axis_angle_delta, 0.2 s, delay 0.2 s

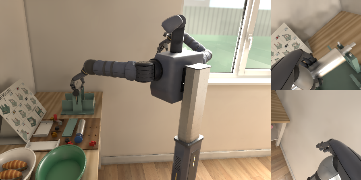R 457 -336 417, 0 0 -100, 100 0 0, 96, tips 15 -12 123, 21 106 124, 4 106 125, -13 107 122, -28 104 102. L 713 309 168, 0 0 -100, -58 -81 0, 33, tips 14 -23 124, 22 -71 125, 3 -71 125, -13 -72 122, -28 -71 109. Base. Camera -731 971 731, 71 -61 -34, -64 -77 4

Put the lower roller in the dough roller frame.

right position: -0.1 0.0 0.0; rotation: 0.31 -0.95 0.03 0.1
left position: 0.0 -0.1 -4.8; rotation: 0.40 -0.86 -0.32 0.2; gripper: 1.8; thumb: 0.0 -4.4 -2.0; index: -0.2 2.5 -0.9; middle: 0.1 1.4 -0.4; ring: 0.1 0.8 -0.3; little: 0.0 0.3 0.0
base: 0.0 0.0 0.0
